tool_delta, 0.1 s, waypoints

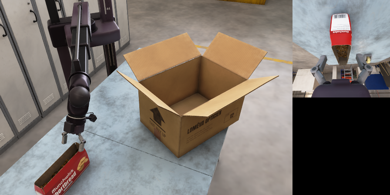R -297 703 614, -22 88 -41, 88 -1 -48, 70. Camera 1687, -2 61 79, 100 3 0

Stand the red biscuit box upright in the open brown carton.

R503500505500500500500
